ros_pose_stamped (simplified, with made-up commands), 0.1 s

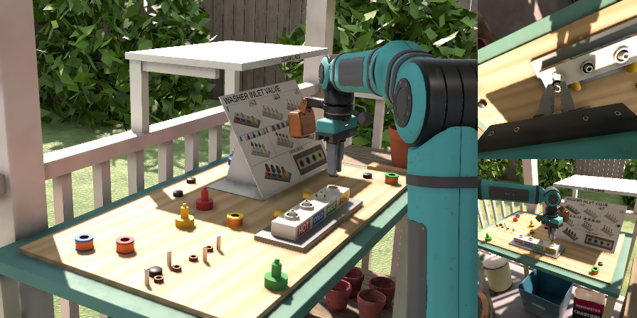R 674 -288 112, -1 0 -100, -34 94 0, 13. Base. Camera -384 609 517, 83 -49 -27, -51 -86 2
pose: {position: {x: 0.6742, y: -0.2880, z: 0.1119}, orientation: {x: 0.173, y: -0.985, z: -0.001, w: 0.003}}
gripper: {position: 0.0132}
base: {forward: 0.0000, left: 0.0000, turn_left: 0.000}

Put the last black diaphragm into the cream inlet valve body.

pose: {position: {x: 0.6738, y: -0.2880, z: 0.1077}, orientation: {x: 0.173, y: -0.985, z: -0.001, w: 0.003}}
gripper: {position: 0.0104}
base: {forward: 0.0000, left: 0.0001, turn_left: 0.000}
